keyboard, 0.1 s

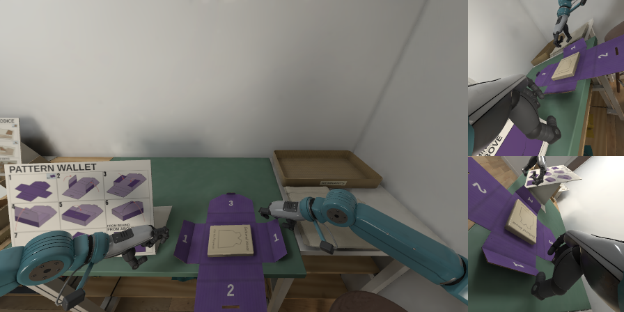R 139 478 330, -7 96 26, -90 -17 39, 28, tips 16 17 107, 16 76 107, 6 44 74. L -230 483 237, 24 96 13, -67 26 -70, 28, tips 16 -17 107, 16 -77 108, 6 -44 74. Base. Camera 1383, 0 54 84, 100 0 0

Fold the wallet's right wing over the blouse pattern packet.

R> d1 L> a2 s1
